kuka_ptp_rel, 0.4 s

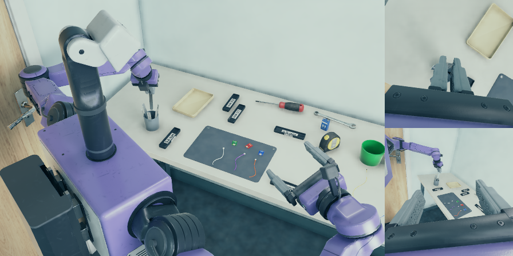R joints 148 114 57 122 133 83 -104, 369 -278 430, 20 98 -7, 91 -16 38, 94. L joints 145 96 33 118 29 96 43, 469 493 163, 34 33 -88, 71 -71 1, 12. Torso joints 760. Base. Camera -192 -686 1104, 45 62 -65, 79 -61 -3

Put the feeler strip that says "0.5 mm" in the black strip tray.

R: PTP_REL {A1 0.00, A2 -0.02, A3 -0.03, A4 -0.07, A5 0.01, A6 0.04, A7 -0.07}
L: PTP_REL {A1 -3.08, A2 -16.70, A3 1.79, A4 -1.97, A5 18.02, A6 -3.98, A7 19.18}
L: GRIP(8.2)
